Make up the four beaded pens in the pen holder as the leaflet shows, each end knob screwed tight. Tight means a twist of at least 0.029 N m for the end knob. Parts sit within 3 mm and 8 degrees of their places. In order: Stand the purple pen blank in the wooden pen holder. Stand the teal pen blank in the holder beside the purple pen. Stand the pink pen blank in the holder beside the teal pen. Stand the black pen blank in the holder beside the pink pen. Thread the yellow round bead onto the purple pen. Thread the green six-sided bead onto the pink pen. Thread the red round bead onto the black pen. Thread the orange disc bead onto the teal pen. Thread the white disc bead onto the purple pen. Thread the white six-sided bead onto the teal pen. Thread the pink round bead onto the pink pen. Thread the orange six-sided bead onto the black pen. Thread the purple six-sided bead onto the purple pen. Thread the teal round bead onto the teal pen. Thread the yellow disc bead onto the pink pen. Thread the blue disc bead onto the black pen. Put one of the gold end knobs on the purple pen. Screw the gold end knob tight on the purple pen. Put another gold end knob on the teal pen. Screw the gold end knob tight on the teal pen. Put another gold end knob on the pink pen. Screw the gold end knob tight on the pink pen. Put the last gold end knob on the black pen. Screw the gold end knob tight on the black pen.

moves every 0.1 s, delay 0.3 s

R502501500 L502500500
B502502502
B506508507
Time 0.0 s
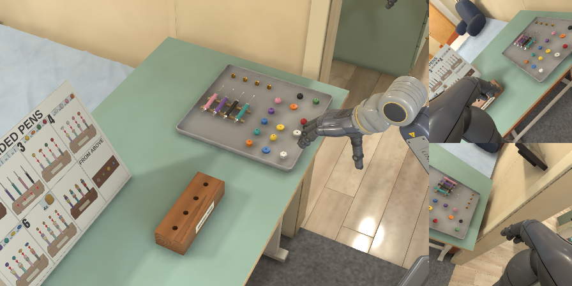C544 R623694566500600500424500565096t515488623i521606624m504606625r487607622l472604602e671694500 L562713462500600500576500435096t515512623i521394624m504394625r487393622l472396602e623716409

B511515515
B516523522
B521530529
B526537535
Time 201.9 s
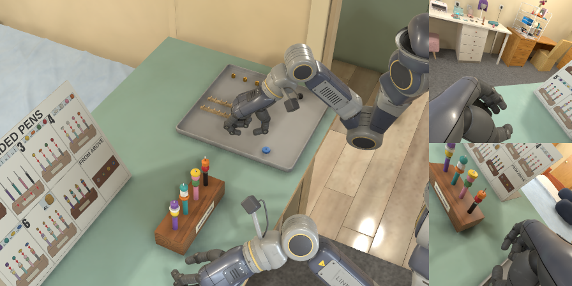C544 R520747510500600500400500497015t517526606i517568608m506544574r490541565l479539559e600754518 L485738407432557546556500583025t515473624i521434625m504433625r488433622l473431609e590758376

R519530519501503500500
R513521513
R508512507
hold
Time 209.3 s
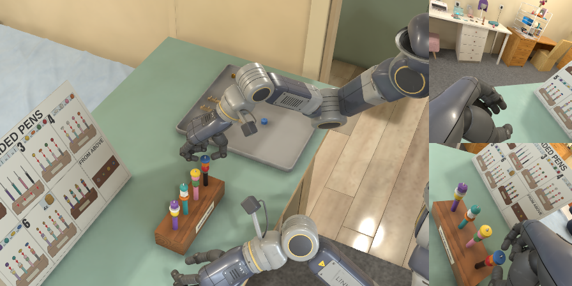C544 R494746487500600500401500488016t517525607i517568608m506544571r490540561l478540556e571741526 L484738407432557546556500583025t515473624i521434625m504433625r488433622l473431609e590758376

R501478499r500500502
R502485499r500500502
R501493500r500500502l501500501
hold
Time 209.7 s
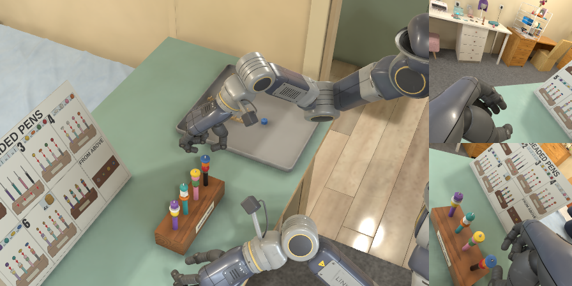C544 R493739487500600500401500487016t517525607i517568608m506544574r490540563l479540558e566736528 L484738407432557546556500583025t515473624i521434625m504433625r488433622l473431609e590758376

hold
hold
hold
hold
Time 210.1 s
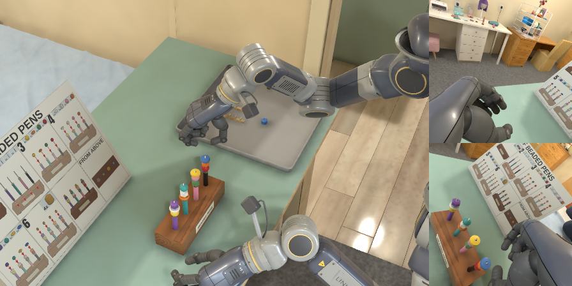C544 R493733487500600500401500487016t517525607i517568608m506544574r490540566l479539560e564734529 L484738407432557546556500583025t515473624i521434625m504433625r488433622l473431609e590758376

Rt500497504i500505506m499500506
Rt500487514i501517515m499506526
Rt502475517i502529516m498531545
Rt499469512i505527510m502557544
Rt500475503i502514502m504553527
Rt497486499i502503500m500534507
Rt498494499i503504499m500516500
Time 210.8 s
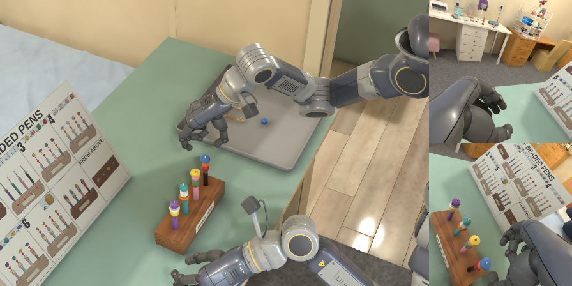C544 R493733487500600500401500487029t518518616i518581620m503544589r490540566l479539560e564734529 L484738407432557546556500583025t515473624i521434625m504433625r488433622l473431609e590758376

hold
hold
hold
R506500511500502500500t500509501i500495501m500495499 L503503509
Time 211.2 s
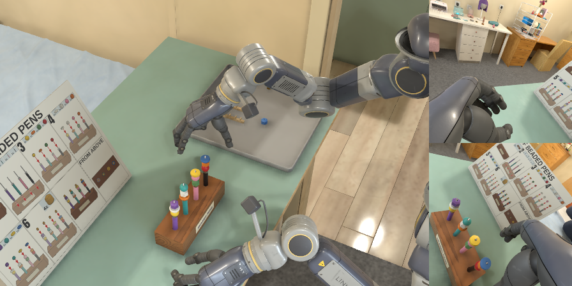C544 R493733487500600500401500487096t516489623i522604625m507601626r490540566l479539560e564734529 L484738407432557546556500583025t515473624i521434625m504433625r488433622l473431609e590758376

R512501523500504500500t500516501i500488501m500488499 L505505521
R518502536500505500500t500515501i500488501 L507508535
R522503546500507500500t500512500i500488500m500488500e527509514 L508510545
R523507550500508500500t500513500i500488500m500487500e532511513 L509511549
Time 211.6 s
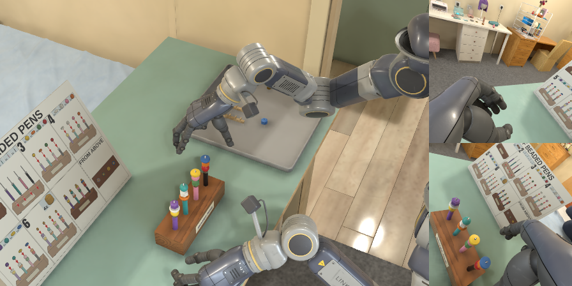C544 R494733487500600500401500488096t515488623i524606624m507606626r490540566l479539560e565734529 L484738407432557546556500583025t515473624i521434625m504433625r488433622l473431609e590758376

R523511550500508500500t500514500i500488500m500488500 L508512549
R523515549500508500500t500514500i500488500m500488500 L503514548
R522517548501508499500t500511500i500488500m500488500 L497516545e457488511
R522519547501508499500t500509500i500488500m500488500 L488520536e463488512
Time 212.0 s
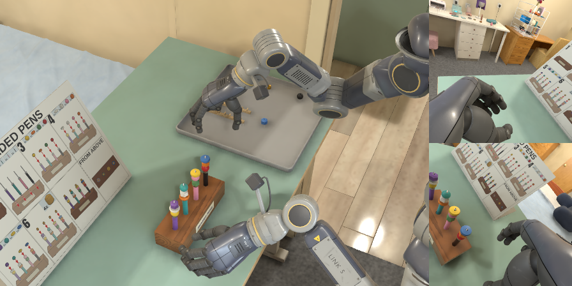C544 R503735507500600500400500499067t515507624i524589625m507590625r490540566l479539560e577739534 L488742426432557546556500583025t515473624i521434625m504433625r488433622l473431609e581757375

R522519547500508500500t500508500i500488500m500488500 L480523525e473489511
R523519547500508500500t500499500i500499500m499500500 L481519515
R523519547501508500500t500507498i499496499m499497499r500500499l500500499 L487513509
R523518547501508500500t500503500i500496500m500495500r500499500l500499500 L491509505
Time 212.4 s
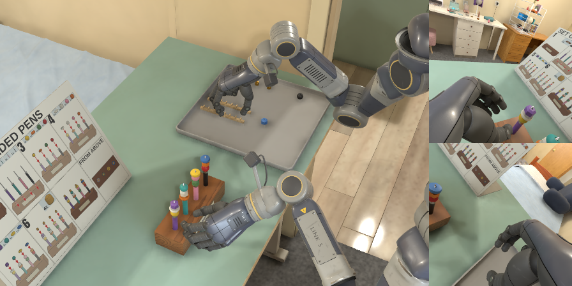C544 R512742528500600500401500511036t515522624i524573626m507574625r490540566l479539560e592746533 L486749446431557545555501583025t515473624i521434625m504433625r488433622l473431609e564752379

R523518547500508500500t500507498i499494499m500495499r500500499l500500499 L493508504t500496500i500504500m500504500r500504500l500504500
R522519547500508500500t501511497i499493498m500494498r500500497l500500498e515501499 L495505502t500495500m500505500r500505500l500505500
R522519547501508500500t500499500i500499500m500501500r500500501l500500501 Li500505500m500505500r500505500l500505500
R523518547501508500500t500503500i500498500m500498500r499500500l500500499 Lt500496500i500505500m500505500r500505500l500505500
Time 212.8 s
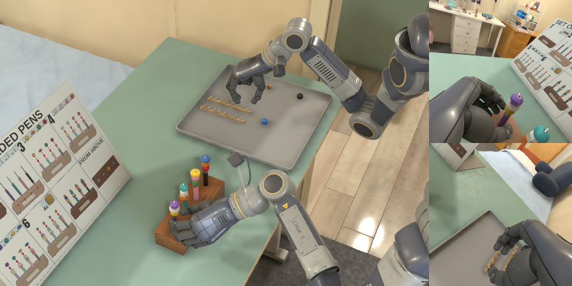C544 R521749547500600500402500521028t515527624i524568625m506570625r490540566l479539559e603750528 L479755451432557546556500583025t515473624i521434625m504433625r488433622l473431609e559750382

R523519547500508500500t499494503i501502502m500500502r500500502l500500502 Lt500496500i500505500m500505500r500505500l500505500
R522518546501508500500t500502500i500499500m500499500l501500500 Lt500496500i500505500m500505500r500505500l500505500
R521517544501508500500t499497501i500502500m500500501l500500501 Lt500496500i500505500m500505500r500505500l500505500
R517514535501507500500i500501500 Lt500501500i500505500m500500499r500505500l500505500
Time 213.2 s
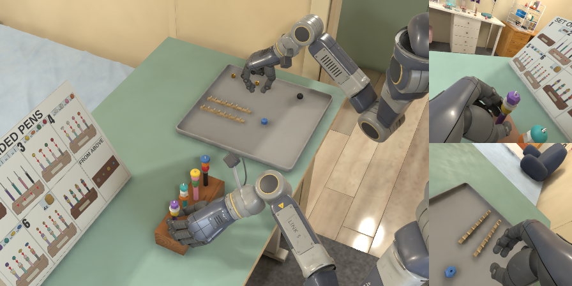C544 R531757568500600500406500533016t516533623i523563624m506565624r490540565l479539559e608751527 L477756452432557546556500583016t515468624i521438625m504438625r488438622l473436609e558749383

R512510524501505500500 L500501500t500497499i500502499m500502499r500505500l500505500
R506504512 Lt501489496i500505498m500504498
R502501502t500499500 Lt502481494i499508497m500506498
R500500498500500500500 Lt501486495i499507497m500505498
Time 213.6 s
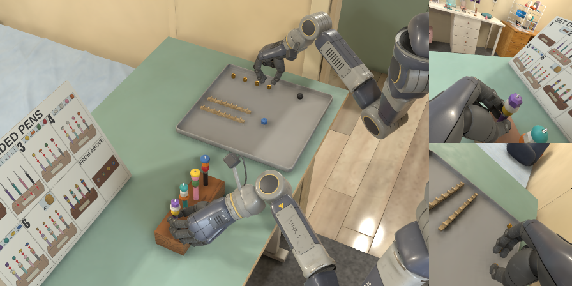C544 R541765589500600499411500545018t515531624i523564625m506564625r490540566l479539560e610750529 L477756452432557546556500583009t515466625i521443626m504442626r488445622l473443609e558749383

Lt501487496m500506498l499500500
R501500499 Li500508497
hold
Lt501485495i500509497m501507497
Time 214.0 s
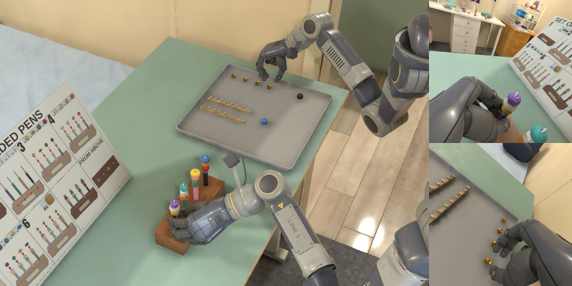C544 R542766593500600500411500547020t515529624i523564625m506564625r490540566l478539560e610749529 L477757452432557546556500583006t515463624i521444626m504442626r488448622l473446609e558749383

L501501500t502483494i499510496
Lm501508497
Ll500501500
Li499510496
hold
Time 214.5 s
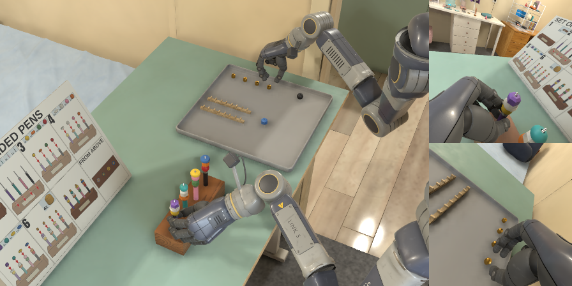C544 R542766593500600500411500547020t515529624i523564625m506564625r490540566l478539560e610749529 L477757452432557546556500583005t515463624i522444625m504442626r488448622l473446609e558749383

R499504499
R498512498
R497516498e502502496
R499516499e503502497
R501511499
hold
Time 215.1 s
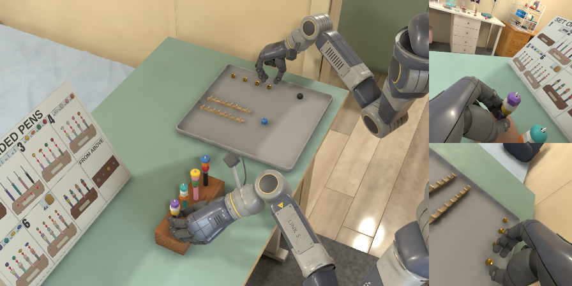C544 R541769592500600500411500546020t515529624i523564625m506564625r490540566l478539560e610750529 L477757452432557546556500583005t515463624i521444625m504442626r488448622l473447609e558749383

R501501499
Rt500504500i500496500m500496500
Rt500505500i500495500m500495500
Ri500495500m500495500
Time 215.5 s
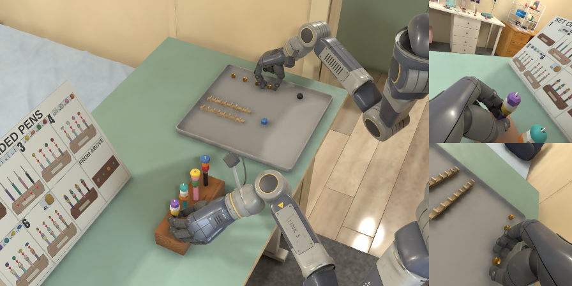C544 R541773592500600500411500546020t515529624i523564625m506564625r490540566l478539560e611751527 L477757452432557546556500583005t515463624i521444625m504442626r488448622l473447609e558749383

Rt500504500i500495500m500495500
Rt500504500i500495500m500495500
Rt500504500i500494500m500495500
Rt501500500i500497500m500499500
